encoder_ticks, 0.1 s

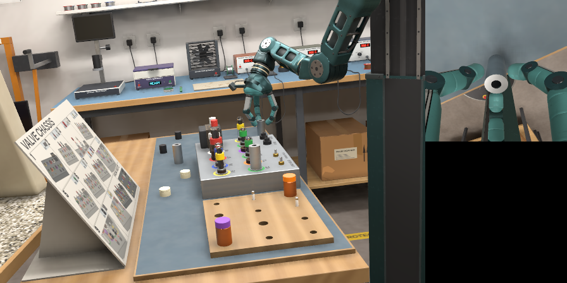R joints 102 25 83 42 -106 99, 59 -437 67, 0 1 -100, -99 15 0, 34, tips 0 -25 153, 22 12 153, -22 13 152. Torso joints 751. Base. Camera 1274 640 452, -65 -71 -26, -71 69 -10
3210,2335,2987,2525,843,3178,34,0,-25,153,22,12,153,-22,13,152,751,0,0,2048

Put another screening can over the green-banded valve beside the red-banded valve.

3210,2331,2984,2524,850,3172,25,0,-20,153,17,9,153,-18,11,152,751,0,0,2048
